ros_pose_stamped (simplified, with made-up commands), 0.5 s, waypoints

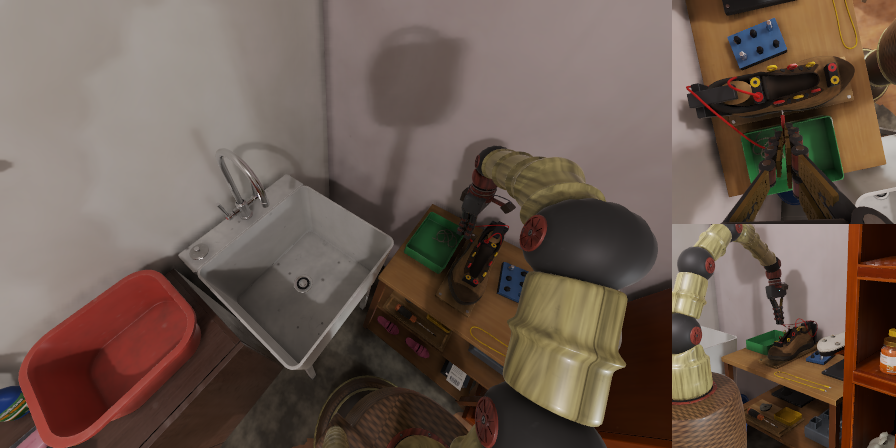R 678 181 149, -3 -18 -98, -99 17 0, 1. Base. Head 39 54. Camera 37 240 841, 46 37 -81, 62 -78 0
pose: {position: {x: 0.6783, y: 0.1813, z: 0.1493}, orientation: {x: 0.641, y: -0.762, z: 0.058, w: 0.070}}
gripper: {position: 0.0014}
base: {forward: 0.0000, left: 0.0000, turn_left: 0.000}
head: {pan: 0.674, tilt: 0.941}

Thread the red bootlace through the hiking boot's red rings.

pose: {position: {x: 0.6803, y: 0.1702, z: 0.1519}, orientation: {x: 0.641, y: -0.763, z: 0.058, w: 0.069}}
gripper: {position: 0.0000}
base: {forward: 0.0001, left: 0.0000, turn_left: 0.000}
head: {pan: 0.673, tilt: 0.941}
